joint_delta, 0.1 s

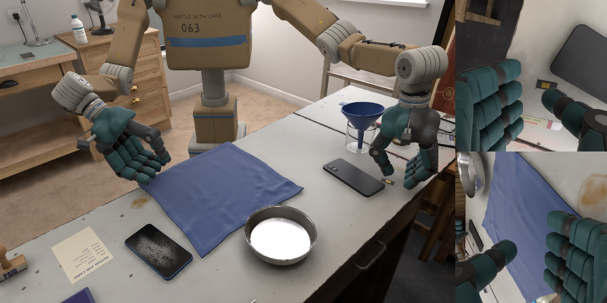R joints 43 13 71 59 -88 121, 666 -53 87, 18 72 -67, -16 -65 -74, 36, tips 0 -32 180, 43 30 183, 14 30 183, -14 30 183, -43 30 183. L joints 50 43 43 29 -97 50, 628 569 46, 3 8 -100, -39 -92 -8, 24, tips 0 27 181, 43 -22 183, 14 -22 183, -14 -22 183, -43 -22 183. Torso joints 536. Camera 1304 229 550, -82 -12 -55, -10 99 -6

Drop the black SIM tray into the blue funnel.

R500500499500500499501t500500500i500500500m500500500r500500500l500500500 L548505399528500468499t500499500i500500500m500500500r500500500l500500500
